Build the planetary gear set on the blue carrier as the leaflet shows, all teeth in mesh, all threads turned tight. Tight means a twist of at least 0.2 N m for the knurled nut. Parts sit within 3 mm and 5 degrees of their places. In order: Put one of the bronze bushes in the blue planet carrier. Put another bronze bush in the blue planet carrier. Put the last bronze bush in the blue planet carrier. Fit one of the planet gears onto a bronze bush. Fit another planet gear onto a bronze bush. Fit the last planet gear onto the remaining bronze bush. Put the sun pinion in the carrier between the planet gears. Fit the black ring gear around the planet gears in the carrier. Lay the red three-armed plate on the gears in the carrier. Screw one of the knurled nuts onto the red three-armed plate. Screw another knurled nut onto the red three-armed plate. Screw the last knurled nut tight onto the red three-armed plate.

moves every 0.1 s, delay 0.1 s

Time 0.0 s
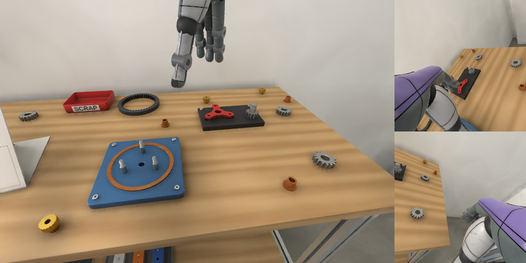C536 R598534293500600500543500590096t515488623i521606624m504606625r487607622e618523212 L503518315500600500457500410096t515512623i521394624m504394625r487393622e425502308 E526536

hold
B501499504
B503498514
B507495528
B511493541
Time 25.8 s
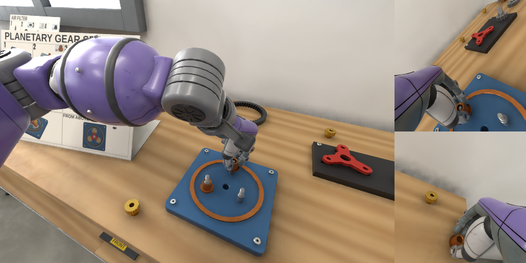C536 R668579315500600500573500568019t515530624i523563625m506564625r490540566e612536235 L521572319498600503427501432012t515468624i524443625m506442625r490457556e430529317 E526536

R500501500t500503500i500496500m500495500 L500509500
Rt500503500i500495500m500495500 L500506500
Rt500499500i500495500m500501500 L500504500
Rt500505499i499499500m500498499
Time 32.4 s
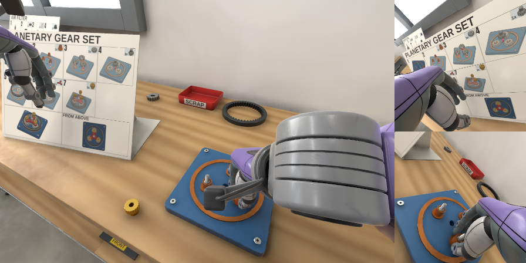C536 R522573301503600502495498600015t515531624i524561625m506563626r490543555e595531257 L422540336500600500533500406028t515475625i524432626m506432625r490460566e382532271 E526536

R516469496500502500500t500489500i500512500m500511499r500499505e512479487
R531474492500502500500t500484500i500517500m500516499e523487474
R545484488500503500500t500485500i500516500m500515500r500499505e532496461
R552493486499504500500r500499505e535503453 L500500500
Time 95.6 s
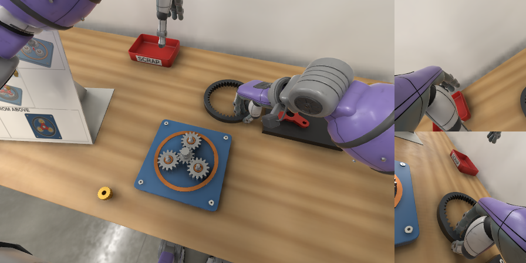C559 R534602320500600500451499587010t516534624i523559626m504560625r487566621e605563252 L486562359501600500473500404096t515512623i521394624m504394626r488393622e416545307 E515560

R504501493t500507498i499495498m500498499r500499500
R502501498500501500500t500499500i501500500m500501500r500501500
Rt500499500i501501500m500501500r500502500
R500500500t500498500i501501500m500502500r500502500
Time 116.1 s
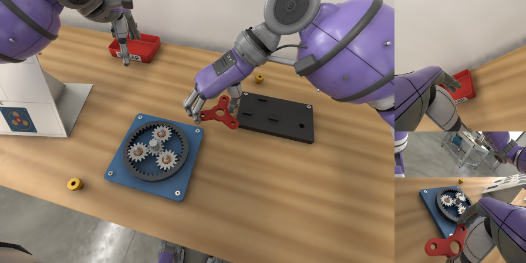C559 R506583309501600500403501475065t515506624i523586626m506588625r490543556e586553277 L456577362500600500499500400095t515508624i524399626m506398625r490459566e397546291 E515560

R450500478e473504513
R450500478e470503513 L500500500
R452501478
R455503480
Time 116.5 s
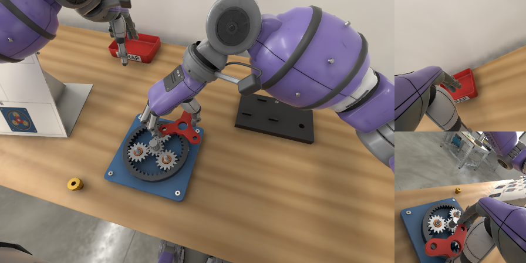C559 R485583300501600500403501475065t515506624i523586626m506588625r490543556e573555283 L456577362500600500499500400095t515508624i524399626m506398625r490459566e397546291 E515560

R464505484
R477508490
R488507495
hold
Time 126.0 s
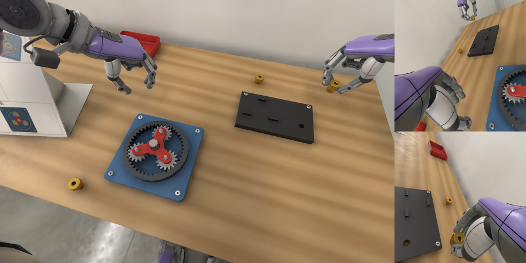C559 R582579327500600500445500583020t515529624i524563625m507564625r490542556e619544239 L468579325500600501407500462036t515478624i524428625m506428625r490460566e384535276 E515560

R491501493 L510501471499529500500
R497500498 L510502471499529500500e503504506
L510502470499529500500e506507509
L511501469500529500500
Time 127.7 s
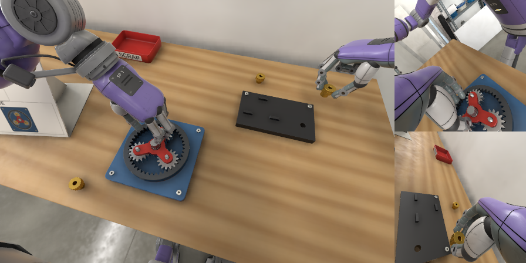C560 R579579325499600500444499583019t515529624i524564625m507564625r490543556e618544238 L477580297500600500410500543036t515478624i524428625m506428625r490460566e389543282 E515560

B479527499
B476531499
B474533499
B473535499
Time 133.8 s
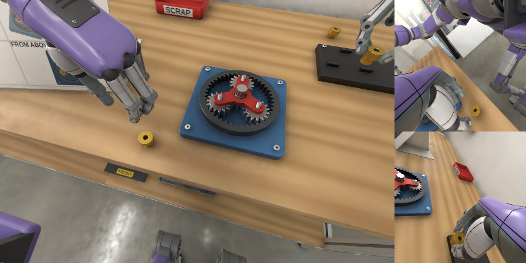C559 R578549319500600500444500583019t514529624i524564625m506564625r490543556e619535240 L475551291500600500410500543036t515478624i524428625m506428625r490460566e387516280 E515560

hold
hold
hold
hold
Re502490497
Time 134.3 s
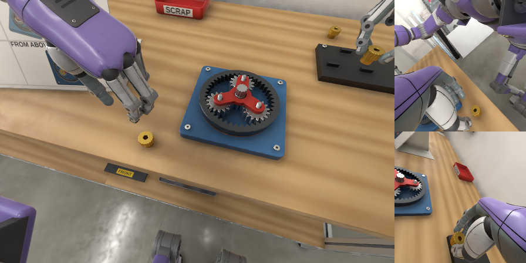C559 R578549319500600500444500583019t514529624i524564625m506564625r490543556e619535240 L475550291500600500410500543036t515478624i524428625m506428625r490460566e387514279 E515560

Re504482493
Re505479490
Re504480491
Re503480492
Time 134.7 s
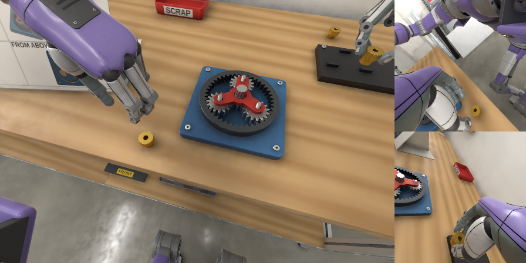C559 R578550319500600500444500583019t514529624i524564625m506564625r490543556e621527237 L475551291500600500410500543036t515478624i524428625m506428625r490460566e387514279 E515560

Rt501511497e502482494
Re501482495
Re501482495
Re500481495 Le500500500
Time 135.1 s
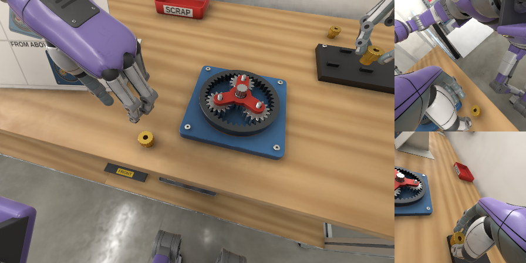C559 R578549319500600500444500583019t514529624i524564625m506564625r490543556e621519234 L475551291500600500410500543036t515478624i524428625m506428625r490460566e387514279 E515560

Re499484495
hold
Re499493499
hold
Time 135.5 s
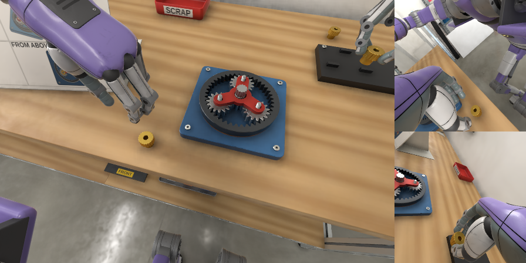C559 R578549319500600500444500583019t514529624i524564625m506564625r490543556e621514233 L475551291500600500410500543036t515478624i524428625m506428625r490460566e387514279 E515560

hold
hold
R493500500500497500500 L504503498500501500500
R485500500500492500500 L508508495500502500500
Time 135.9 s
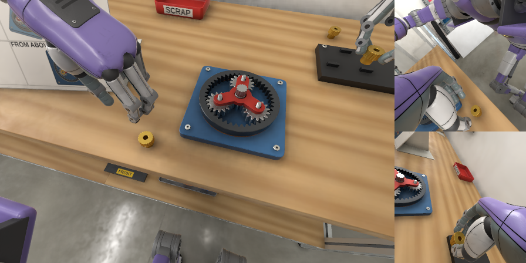C559 R577549319500600500442500582019t514529624i524564625m506564625r490543556e621514233 L476551291500600500410500544036t515478624i524428625m506428625r490460566e387514280 E515560

R475501500500486500500 L509515494500504500500
R468501500500481500500 L508519494500505500500
R462501500500476500500 L505519496500505500500
R461501500500474500500t502512497i499495499 L503515498500503500500
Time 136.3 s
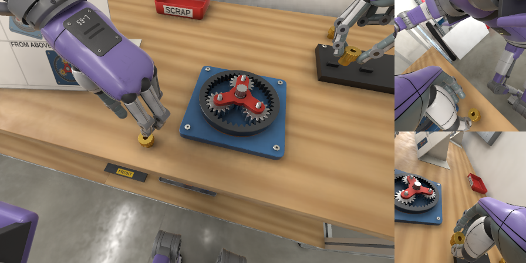C559 R564550319500600500423500564019t514529624i524564625m506564625r490543556e618514241 L479558288500600500413500549036t515478624i524428625m506428625r490460566e389514283 E515560

R461501499500473500500e487499528 L501508500
R462501499500473501500e485499530 L500503500
R462501499500472501500e482501532
R462502500500473500500e479501533
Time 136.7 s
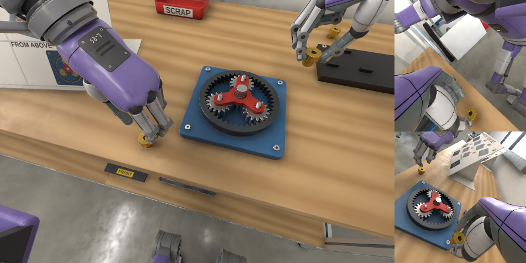C559 R548550318500600500404500528019t515529624i524564625m506564625r490543556e612514254 L479560288500600500414500550036t515478624i524428625m506428625r490460566e389515284 E515560

R462501500500473500500
R460502499499473500500
R461504500499476500500
R464505500500480500500
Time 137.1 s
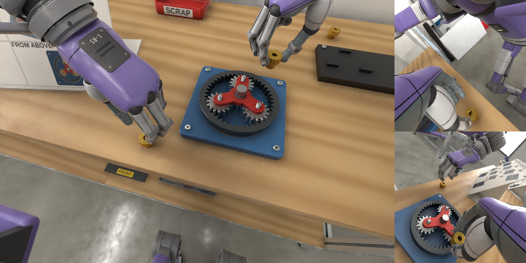C559 R532551318500600500400500490019t515529624i524564625m506564625r490543556e601515268 L479560288500600500414500550036t515478624i524428625m506428625r490460566e389515284 E515560

R476509500500487500500
R489511500500494500500e492502507
R497508499500498500500
hold
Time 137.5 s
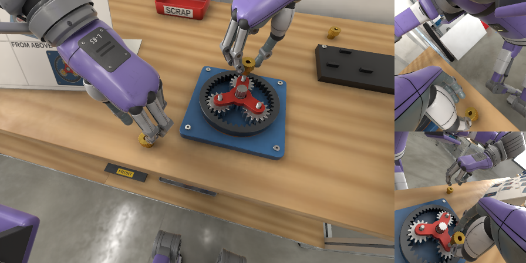C559 R525555318500600500403500477019t515529624i524564625m506564625r490543556e595517273 L479560288500600500414500550036t515478624i524428625m506428625r490460566e389515283 E515560

R500500500
hold
L500501500
R501502500 L500505500
R500504500499500500500 L500511500
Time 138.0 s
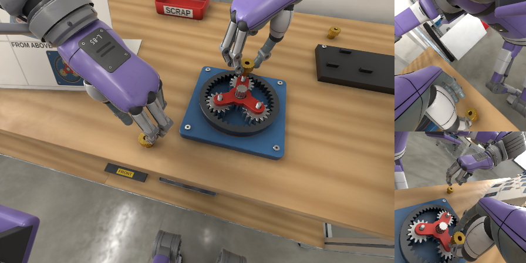C559 R525555318500600500403500477019t515529624i524564625m506564625r490543556e596517273 L479561288500600500414500550036t515478624i524428625m506428625r490460566e389515284 E515560

R500505500 L500516500
R500505500 L500518500
R500504500 L500515499
R500504500 L500511499t500498500i500503500m500503500
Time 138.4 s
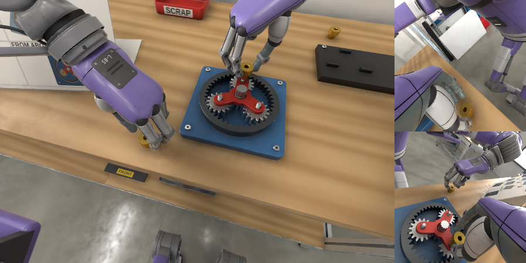C559 R525558318500600499403500477019t515529624i524564625m506564625r490543556e596518273 L479568288500600500414500550036t515478624i524428625m506428625r490460566e389517284 E515560

R500503500 L500508500t500495500i500505500m500505500
R499503501501500500500 L500505501i500505500m500505500
Rt500512497 L500502500t500496500i500505500m500505500
Lt500497500i500505500m500505500
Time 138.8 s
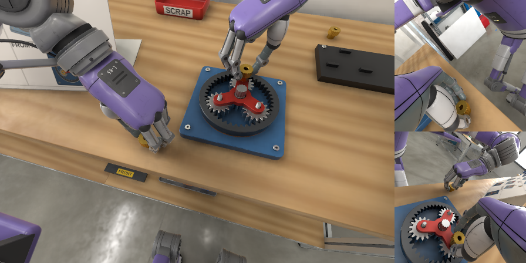C559 R525558318500600500403500477019t516529624i524564625m506563624r490543556e596519273 L479570288500600500414500550025t515474624i524433626m506434625r490460566e389518284 E515560

Lt500496500i500505500m500505500
Lt500501500m500501500
Lt500496499i500502499m500502499r500500499
Lt500491498i499503499m500504498r500500497
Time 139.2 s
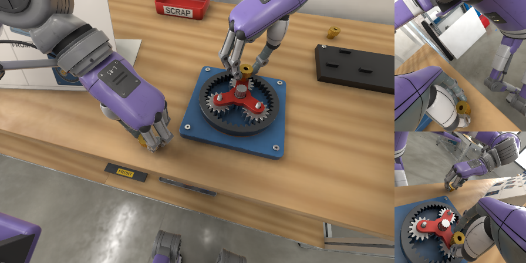C559 R525558318500600500403500477019t516529624i524564625m506563624r490543556e596519273 L479570288500600500414500550023t515474624i524437626m506436626r490460566e389518284 E515560

Lt501487497i499504499m500505498
Lt501489497i499505498r500500497
R499501501500504500500t498512497m500495499 Lt501488497i499507498m500506498r500500497
R500501501500523500500 Lr500500497
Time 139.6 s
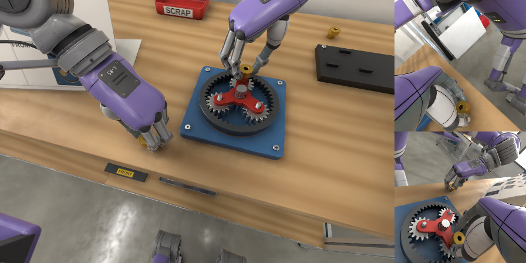C559 R525558318500600500402500479019t515529624i524563625m506563624r490543556e596519273 L479570288500600500414500550021t515472624i524436625m507437625r490460562e389518284 E515560

R500501501501543500500e524487476 Lr500500497
R500501500501551500500
R500501501501549501500e515469476 Lr500499497
R500501501500546501500t501512497i499496499m500495498
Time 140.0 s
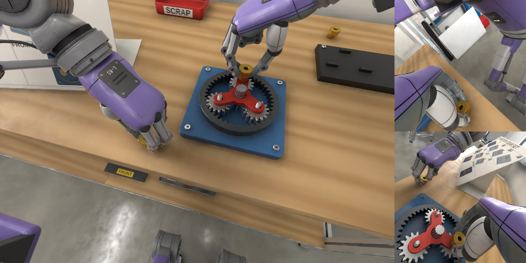C559 R525558318501600500410501543019t513529624i524563625m506563625r490543556e604510263 L479570288500600500414500550021t515472624i524437625m507437625r490459559e389518284 E515560

R500501501500544501500
R500501501500543500500e496488500 Lr500499499
R499501501500547500500t502513497e493505511
R500501501500551500500
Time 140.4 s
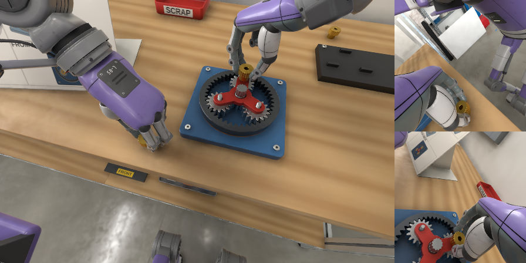C559 R525558318500600499455501589019t513529624i524563625m506563625r490543556e603504263 L479570288500600500414500550021t515472624i523437625m507437625r490458557e389518284 E515560

R500501501500553500500 Lr500499499
R499501501500556500500
R500501501500557499500
R500501501500557499500t504513497e450482527
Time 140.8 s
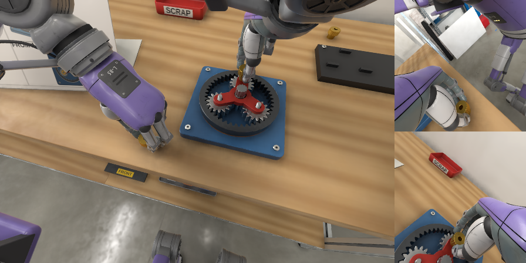C559 R525559318499600500532501595019t513529624i524563625m506563625r490543556e589500274 L479570288500600500414500550021t515472624i523437625m507437625r490457556e389518284 E515560

R500501501500556499500
R500500501500557499500e451493521
R500501501499556499500e454491515
R500501500499557499500e456488510
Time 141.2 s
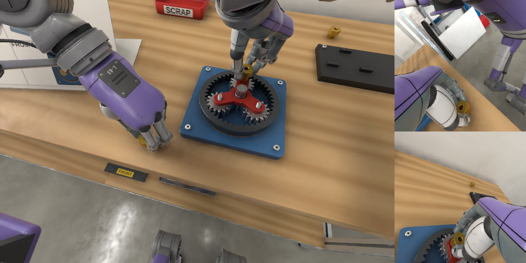C559 R525558318499600500591501542019t513528625i524562625m506563625r490543556e570495281 L479570288500600500414500550021t515472624i523437625m507437625r490457556e389518284 E515560

R500500500499558499500e459488506
R500501500499556500500t504512497i499497499m500496498e464489503
R499501500499539500500t502505499i500499500m500498499
Rt500499500i500501500m500500501
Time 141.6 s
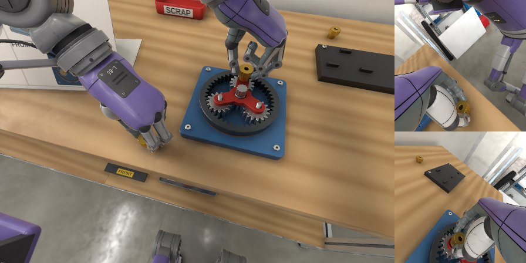C559 R525558318500600501596500471020t513529624i524564626m506564625r490543556e557491283 L479570288500600500414500550021t515472624i523437625m507437625r490457556e390518284 E515560

R500501500499487500500t500498500m500501500e501494497
R500501500499462500500t500498500i500501500
R500500500500449500500t500498500i500502500m500502499
R499499499500446500500t500496500i500504500m500504500
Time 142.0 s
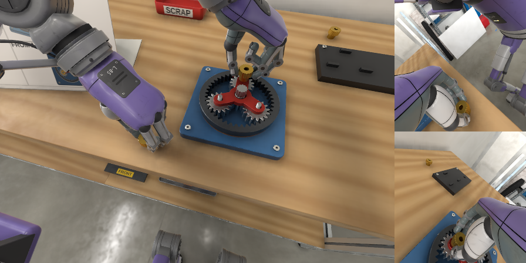C559 R525559319500600500599500513024t513526625i524565626m506566625r490543556e561488281 L479570288500600500414500550021t515472624i523437625m507437625r490457556e389518284 E515560

R499499499500446500500t500496500m500503500e538503490
R500500500500446500500t501498500i500503500r500499503e547516491
R501501500500447500500r500498506
R501500500500447500500t502501500r500497507
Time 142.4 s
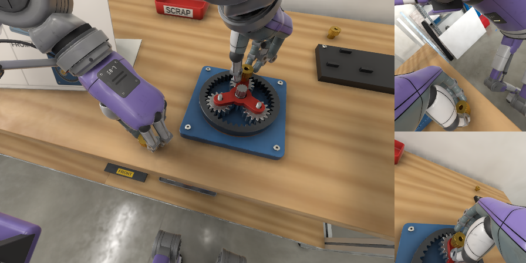C559 R525559318500600500560500580031t513523625i524569625m506569625r490542559e579491276 L479570288500600500414500550021t515472624i523437625m507437625r490457556e389518284 E515560

R500500500500445500500r500499505
R500500500500446501500t501501500m500501500r500500504e546516473
R500500500499447501500 L500500500499501500500
R501500500499448501500r500500502
